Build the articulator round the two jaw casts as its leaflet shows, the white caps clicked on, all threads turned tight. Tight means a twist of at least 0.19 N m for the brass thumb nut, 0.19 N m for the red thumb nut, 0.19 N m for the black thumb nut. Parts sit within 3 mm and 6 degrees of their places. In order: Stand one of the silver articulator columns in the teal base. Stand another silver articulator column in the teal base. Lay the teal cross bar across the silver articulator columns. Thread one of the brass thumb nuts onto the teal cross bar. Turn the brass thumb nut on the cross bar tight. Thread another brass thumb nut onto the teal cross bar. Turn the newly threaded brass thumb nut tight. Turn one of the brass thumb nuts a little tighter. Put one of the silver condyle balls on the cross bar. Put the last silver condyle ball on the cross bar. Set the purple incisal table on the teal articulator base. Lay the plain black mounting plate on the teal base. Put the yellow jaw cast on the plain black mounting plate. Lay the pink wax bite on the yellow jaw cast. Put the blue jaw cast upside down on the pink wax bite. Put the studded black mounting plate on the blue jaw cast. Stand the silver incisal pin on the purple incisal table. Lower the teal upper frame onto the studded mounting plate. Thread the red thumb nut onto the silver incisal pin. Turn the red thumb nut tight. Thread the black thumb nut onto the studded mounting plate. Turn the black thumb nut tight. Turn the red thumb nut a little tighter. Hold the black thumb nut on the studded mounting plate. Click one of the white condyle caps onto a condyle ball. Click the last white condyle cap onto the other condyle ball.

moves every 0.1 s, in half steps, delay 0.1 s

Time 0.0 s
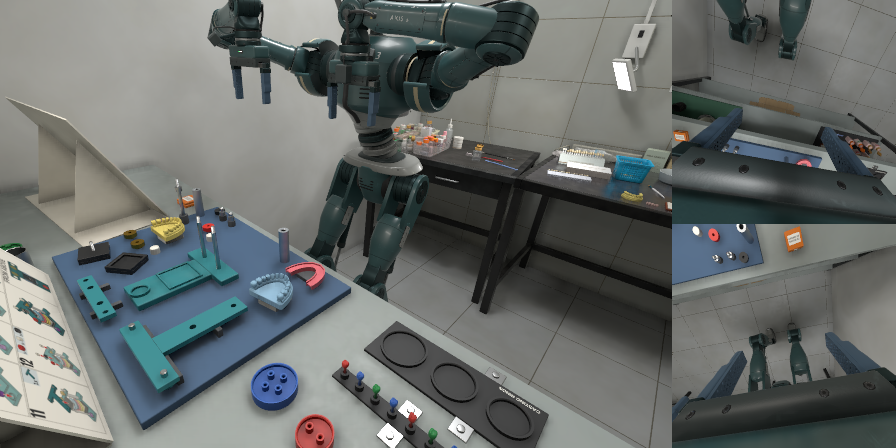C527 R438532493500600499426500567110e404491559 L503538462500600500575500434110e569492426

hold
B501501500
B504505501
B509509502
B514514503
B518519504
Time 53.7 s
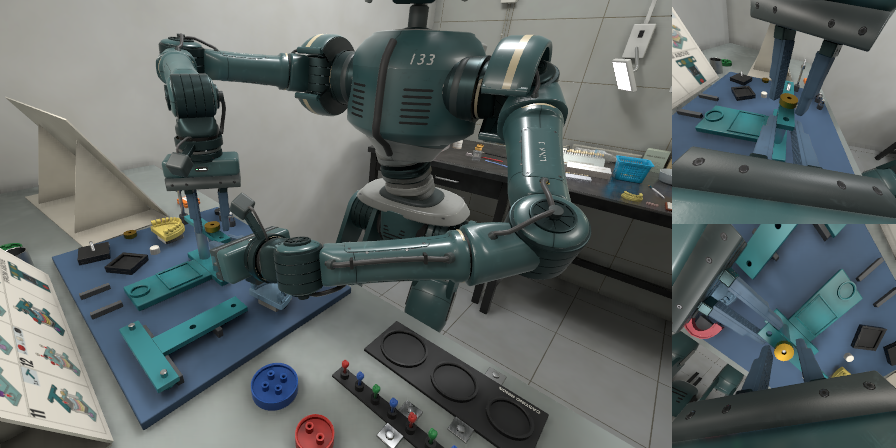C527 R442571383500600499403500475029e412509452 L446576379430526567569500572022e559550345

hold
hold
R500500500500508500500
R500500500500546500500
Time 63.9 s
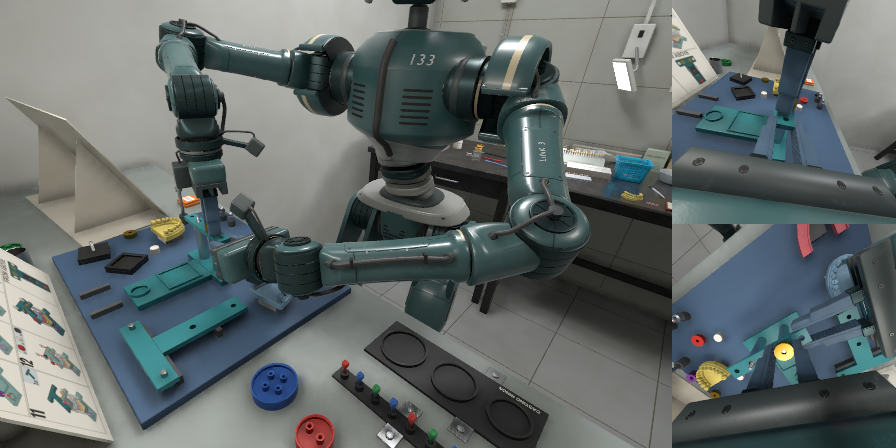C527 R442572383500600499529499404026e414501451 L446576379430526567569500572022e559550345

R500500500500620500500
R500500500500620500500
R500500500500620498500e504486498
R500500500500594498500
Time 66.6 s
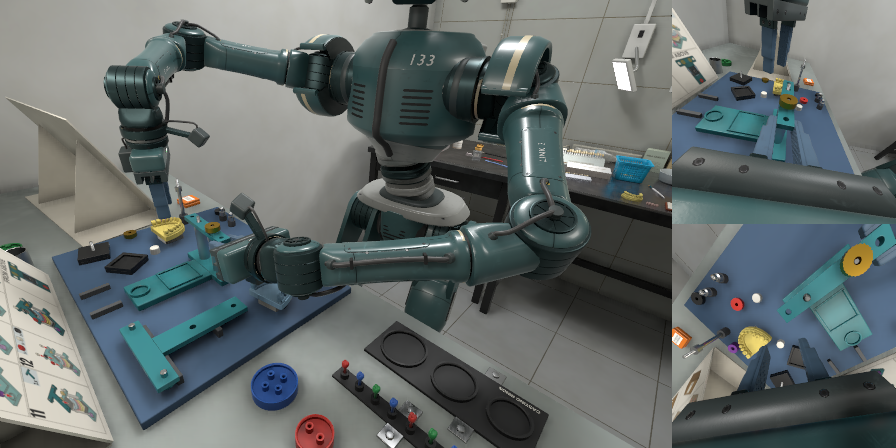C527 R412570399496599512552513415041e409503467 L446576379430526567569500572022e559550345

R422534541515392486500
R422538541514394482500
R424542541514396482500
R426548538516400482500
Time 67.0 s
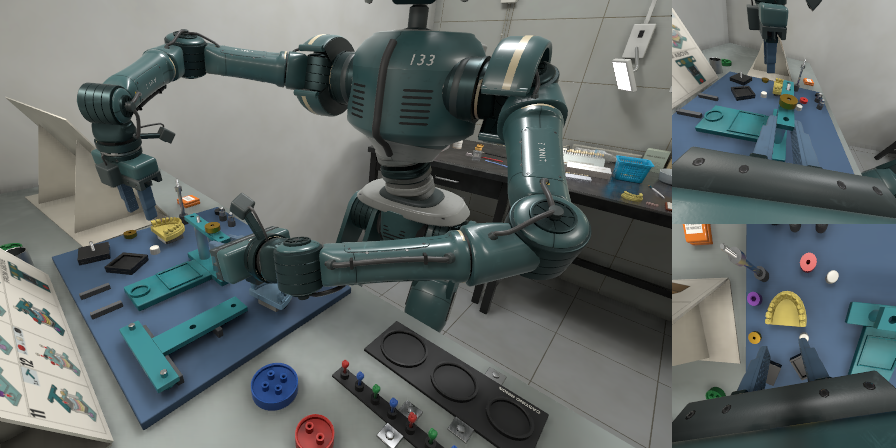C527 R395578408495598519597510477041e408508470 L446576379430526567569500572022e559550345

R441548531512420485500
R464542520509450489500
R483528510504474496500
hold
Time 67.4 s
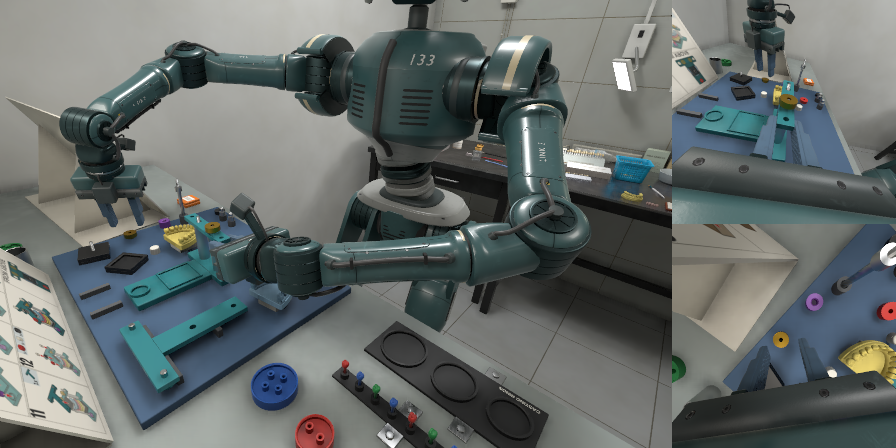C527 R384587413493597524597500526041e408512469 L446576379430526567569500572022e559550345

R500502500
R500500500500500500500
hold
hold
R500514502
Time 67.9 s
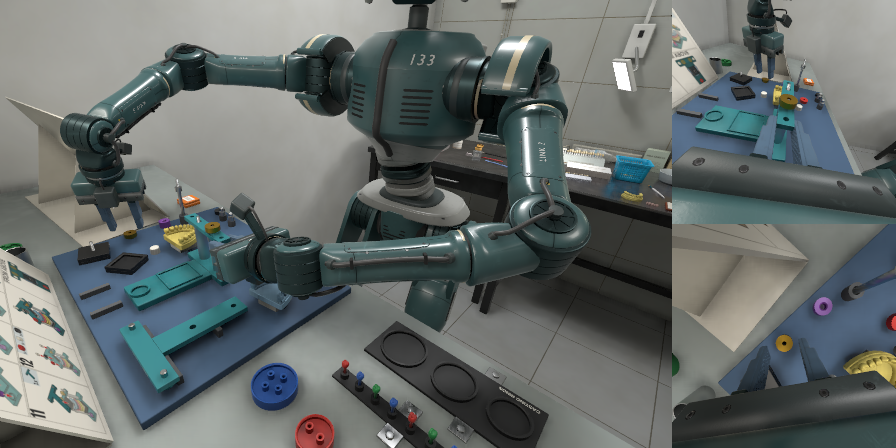C527 R384588413493597524596500528041e408513469 L446576379430526567569500572022e559550345

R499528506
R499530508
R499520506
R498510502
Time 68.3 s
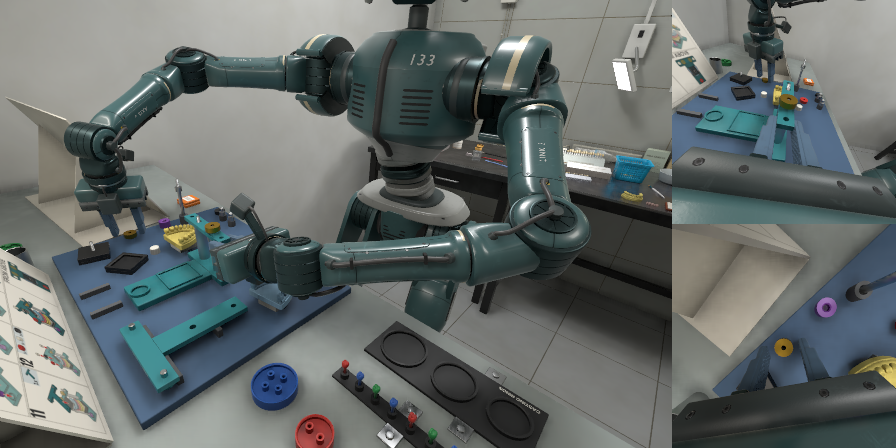C527 R384593414493597524596500528041e408515469 L446576379430526567569500572022e559550345

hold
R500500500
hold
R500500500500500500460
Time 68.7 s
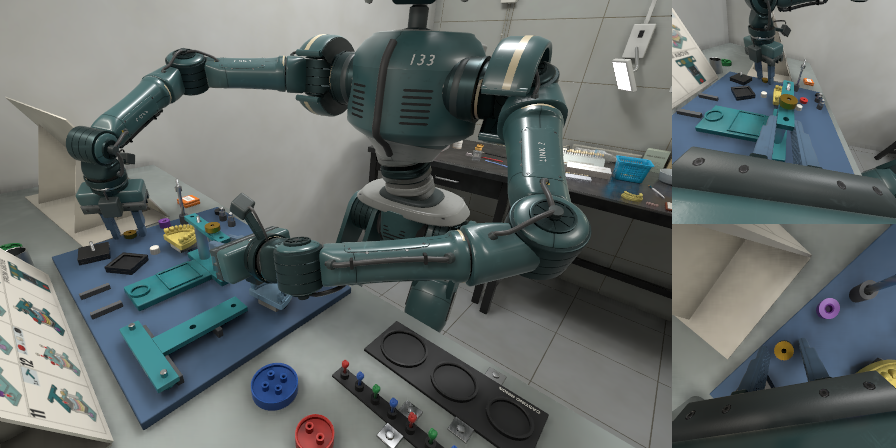C527 R384594415493597524596500528041e408515469 L446576379430526567569500572022e559550345

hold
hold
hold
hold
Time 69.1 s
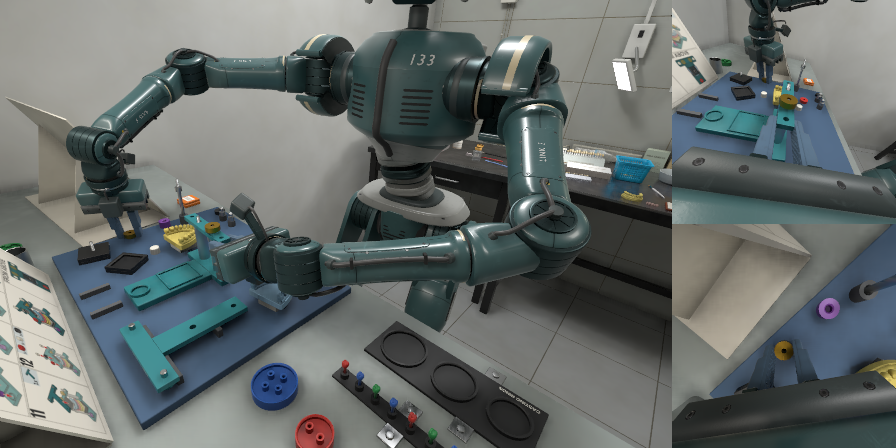C527 R383594415493597524596500528024e408515469 L446576379430526567569500572022e559550345

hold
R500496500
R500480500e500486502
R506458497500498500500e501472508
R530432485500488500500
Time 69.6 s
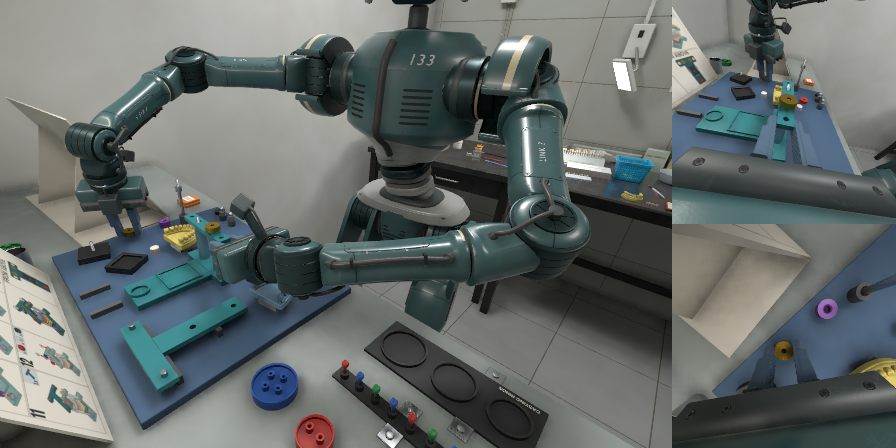C527 R384590414493597524596500529024e408512470 L446576379430526567569500572022e559550345

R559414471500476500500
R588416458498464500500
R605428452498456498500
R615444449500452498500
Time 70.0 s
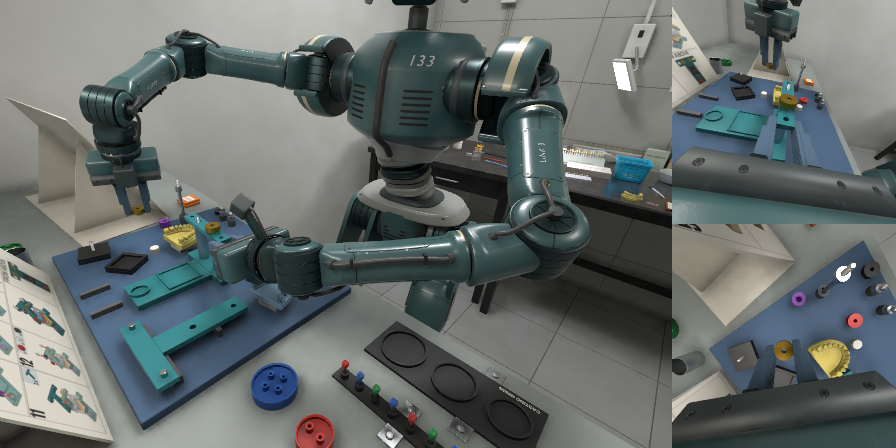C527 R401573407487597520586501551024e408505469 L446576379430526567569500572022e559550345

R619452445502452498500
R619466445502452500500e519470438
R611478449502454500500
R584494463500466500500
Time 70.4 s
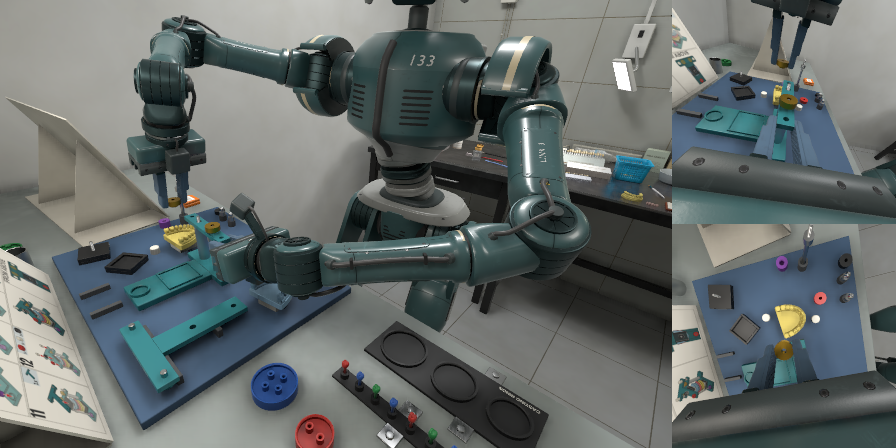C527 R425565396480597515563501577024e412499457 L446576379430526567569500572022e559550345

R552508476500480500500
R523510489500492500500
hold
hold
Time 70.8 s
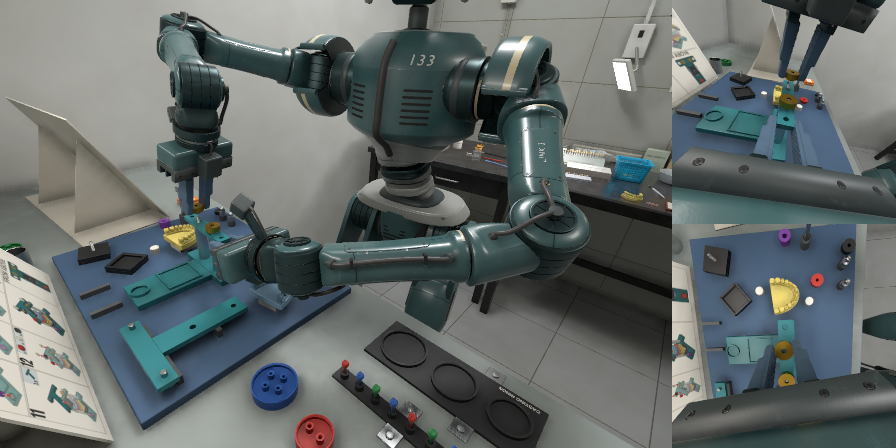C527 R432566392478597514556501583024e414499452 L446576379430526567569500572022e559550345

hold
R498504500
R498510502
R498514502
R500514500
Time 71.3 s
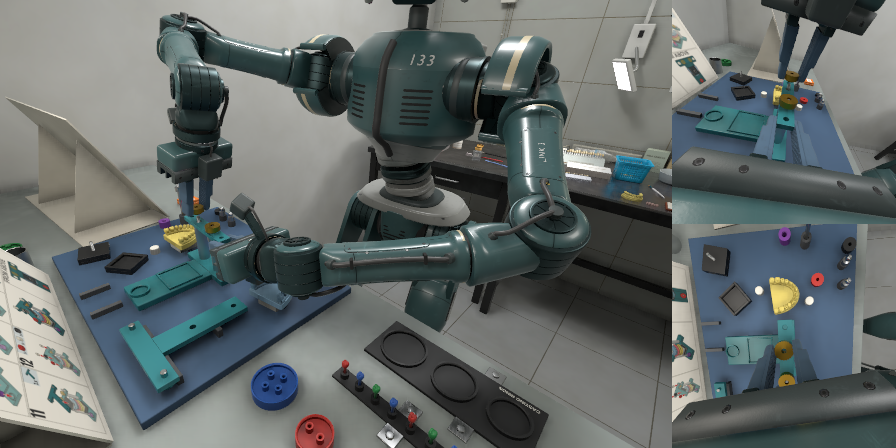C527 R432567393478597514556501583024e414500452 L446576379430526567569500572022e559550345

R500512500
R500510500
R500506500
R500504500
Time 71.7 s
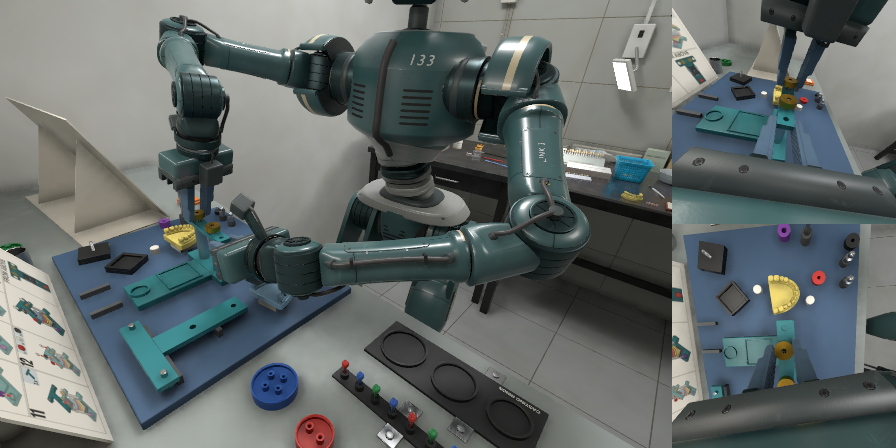C527 R432570393478597514556501583024e414501452 L446576379430526567569500572022e559550345

hold
hold
R500502500500500500513
hold
hold
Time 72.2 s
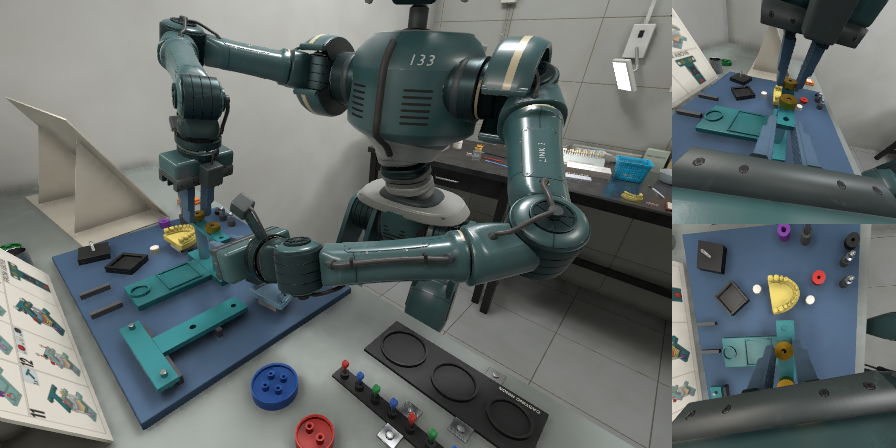C527 R432570393478597514556501583033e414501452 L446576379430526567569500572022e559550345

hold
R500490500500498500500
R500476500500496500500
R500466500503476494500
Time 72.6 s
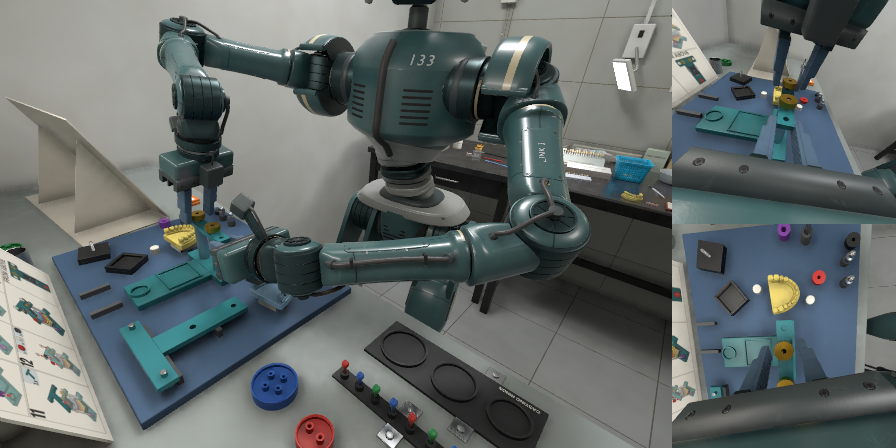C527 R432569393478597514555501583037e414500452 L446576379430526567569500572022e559550345

R500464500509444487500
R500470498512416481500
R500482500512402479500
R500492500510398479500e492502521
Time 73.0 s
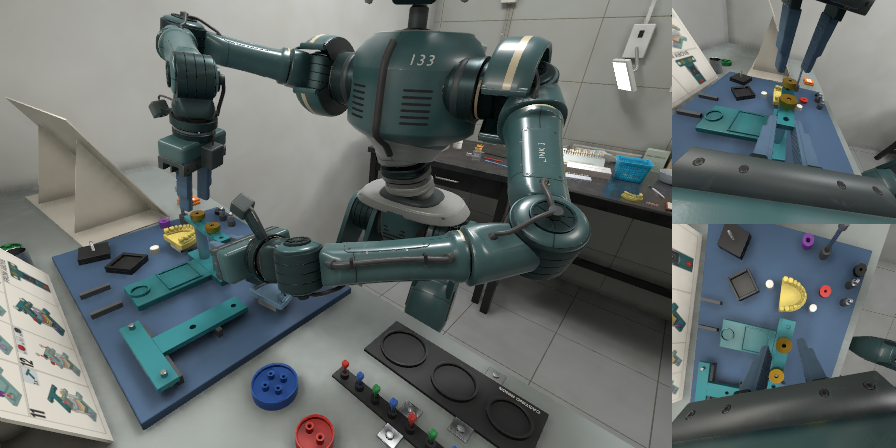C527 R432562392483598511513492599037e412499456 L446576379430526567569500572022e559550345

R500498500508396481500
R500500500506396483500
R500504500506396483500
R500506500504394485500
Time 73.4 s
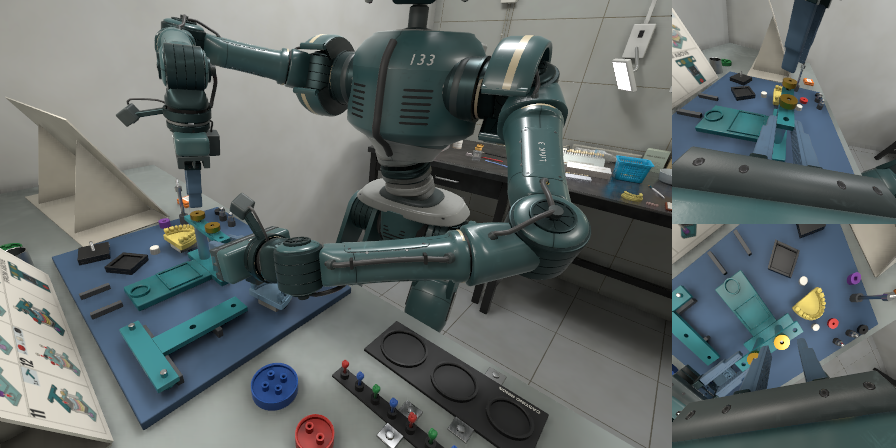C527 R432562393490599506441489580037e411501460 L446576379430526567569500572022e559550345

R500508500502394486500
R500510500500396486500e494510517
R500512500497402488500
R500514500497420492500
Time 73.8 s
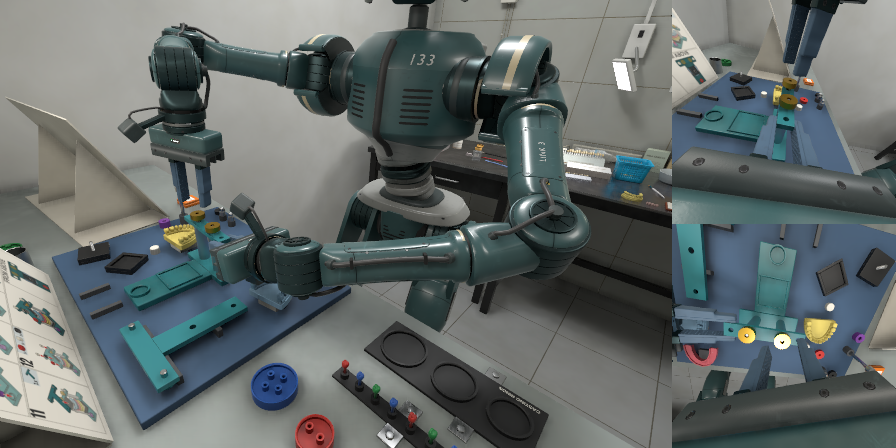C527 R432563393497600502402497517037e409504463 L446576379430526567569500572022e559550345

R502514500498444496500
R502510498500468498500
R500504500
hold
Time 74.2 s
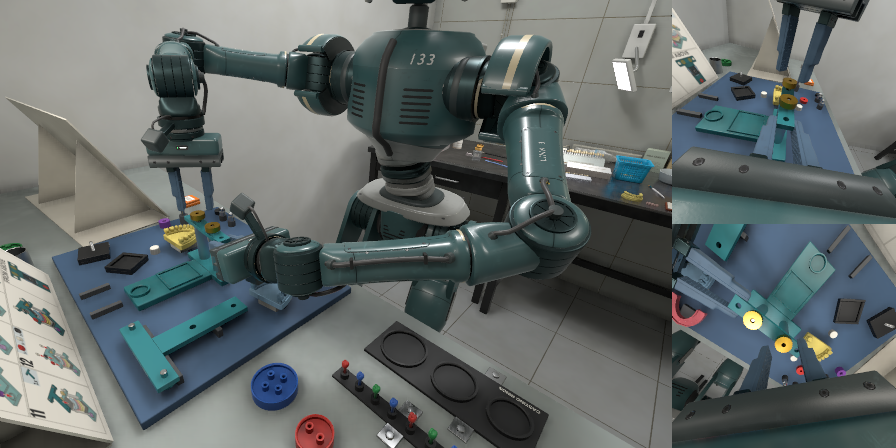C527 R432566392500600500402500481037e409506464 L446576379430526567569500572022e559550345

R500500500
hold
R500506500
R502518500498500498500
R502524500
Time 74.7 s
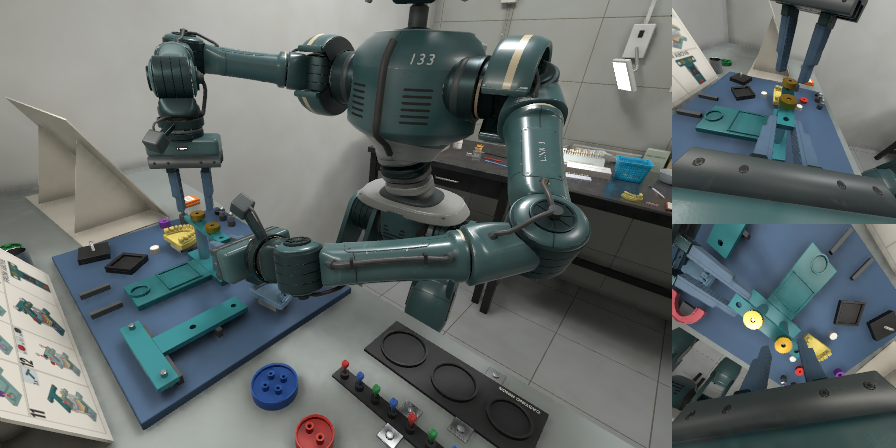C527 R432567392500600500402500481037e409507464 L446576379430526567569500572022e559550345

R500520500
R500512500
hold
hold
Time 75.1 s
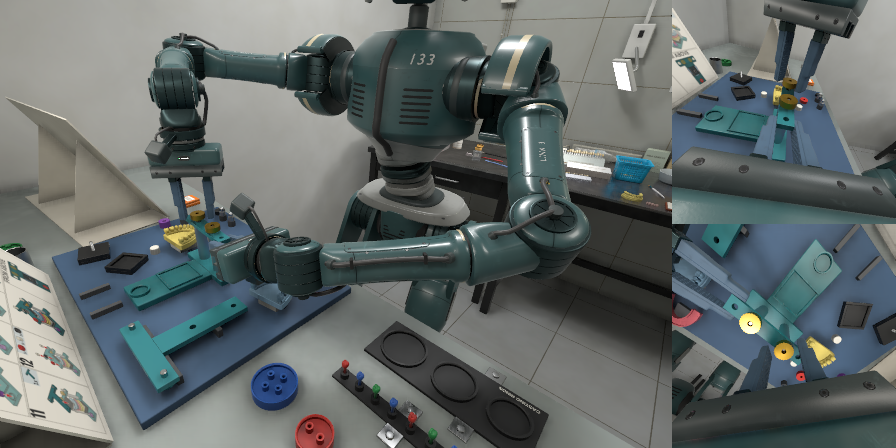C527 R432570392500600499402500481037e409508464 L446576379430526567569500572022e559550345

hold
R500500500500500500463
hold
hold
hold
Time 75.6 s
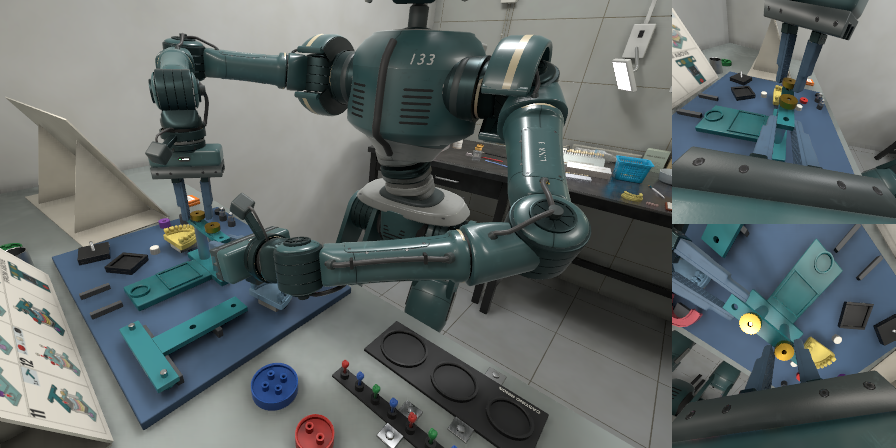C527 R432570392500600499402500481025e409508464 L446576379430526567569500572022e559550345

hold
hold
R500500500500524500500
R500500500500570500500e502492498
R500500500500604500500
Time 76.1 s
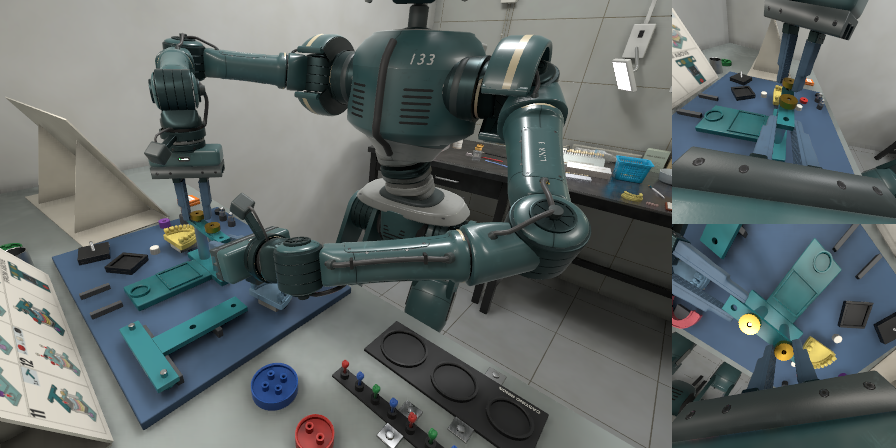C527 R432570392500600499400500494025e409508464 L446576379430526567569500572022e559550345

R500500500502614500500
R500500500502614500500
R500500500500616500500
R500500500500616500500e500492502
